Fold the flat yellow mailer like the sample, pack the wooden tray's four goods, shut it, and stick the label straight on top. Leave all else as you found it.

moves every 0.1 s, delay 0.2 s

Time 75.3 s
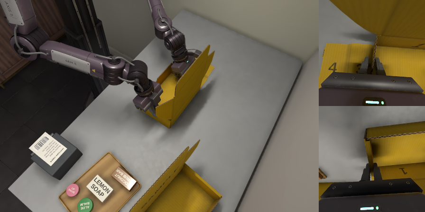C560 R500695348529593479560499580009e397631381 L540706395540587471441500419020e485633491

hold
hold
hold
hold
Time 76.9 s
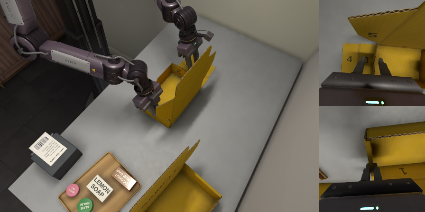C560 R500695349529593479562499579009e397631381 L541683401526594479440498420040e483633491

R496503507 L524513532499503502500
L522519531498502502500
L520524528498502502500
L517528525499502502500
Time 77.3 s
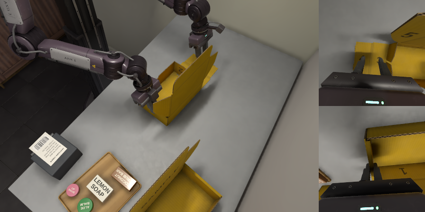C560 R499695352528593477566499575009e395631381 L553688415521595476437494423040e471633486

L513533519
L507536511500500500500
L502526504500500500500
L498513499
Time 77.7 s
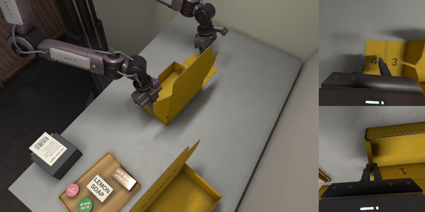C560 R499695352528593477566499575009e395631381 L559701425518595474435491424040e470633480

L494504495
L492500493
L493495493
L495488494
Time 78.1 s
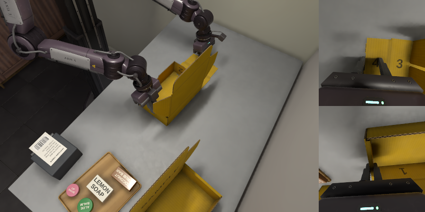C560 R499695352528593477566499575009e395631381 L559707424518595474435491424040e471633480

L494480493
L490474490
L485471484
L481472478
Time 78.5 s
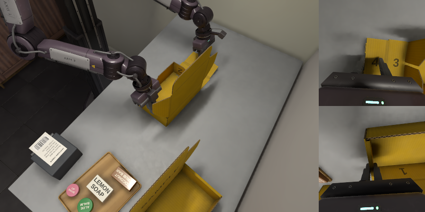C560 R498695352527593476566500575009e395631380 L557701423519595474436492424041e470633481

L477479475
L478490476
R501503504501500500500 L489512488501500499500
L500532502503501498460
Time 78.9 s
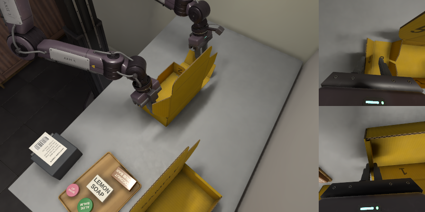C560 R498695352527593476566500575009e395631380 L550690414519595474435492424040e468633483

L504539506504501498500
L504526504503500498500
L500513503
L498503501500500499500
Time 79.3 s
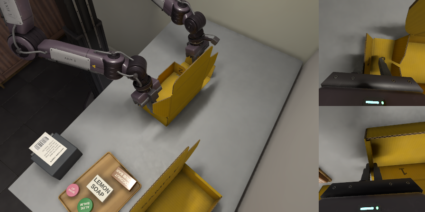C560 R499695352527593476566500575009e395631380 L550701414522595479435499424040e473634487

hold
hold
hold
hold
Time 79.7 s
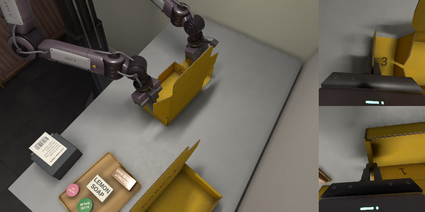C560 R499695352527593477566499575009e396631381 L550703414523595480435500424003e474634488

L498482495
L494464489
L486460481
L479466475
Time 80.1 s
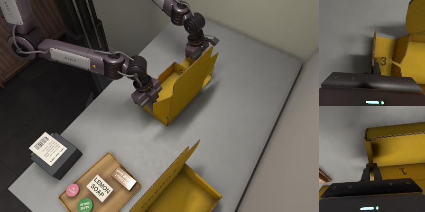C560 R499695352527593476566499575009e395631381 L550698413523595480434500424003e474633488

L474476470
L474485470499500500540
L483493481499500500540
L494497493499500500540
